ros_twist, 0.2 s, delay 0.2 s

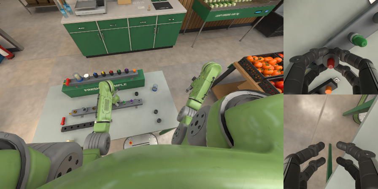R 404 -477 971, 0 0 -100, -42 91 0, 22, tips 18 -19 146, 18 19 147, -18 19 146, -18 -19 146. L 441 145 897, 0 0 -100, -65 -76 0, 8, tips 19 12 145, 18 -12 145, -18 -13 145, -18 14 145. Base. Head -10 62. Camera 97 -12 1640, 46 -8 -88, -18 -98 0

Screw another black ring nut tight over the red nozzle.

right_twist: {linear: {x: 0.000, y: 0.000, z: 0.000}, angular: {x: 0.00, y: 0.00, z: 0.00}}
right_gripper: {position: 0.022}
right_thumb: {thumb_x: 0.000, thumb_y: 0.000, thumb_z: 0.000}
right_index: {index_x: 0.000, index_y: 0.000, index_z: 0.000}
right_middle: {middle_x: 0.000, middle_y: 0.000, middle_z: 0.000}
right_ring: {ring_x: 0.000, ring_y: 0.000, ring_z: 0.000}
left_twist: {linear: {x: -0.001, y: 0.000, z: -0.002}, angular: {x: 0.01, y: 0.02, z: -0.02}}
left_gripper: {position: 0.013}
left_thumb: {thumb_x: 0.001, thumb_y: 0.006, thumb_z: 0.000}
left_index: {index_x: 0.000, index_y: -0.012, index_z: 0.003}
left_middle: {middle_x: 0.000, middle_y: -0.010, middle_z: 0.002}
left_ring: {ring_x: 0.000, ring_y: 0.011, ring_z: 0.002}
cmd_vel: {linear: {x: 0.000, y: 0.000}, angular: {z: 0.00}}
head: {pan: 0.00, tilt: 0.00}
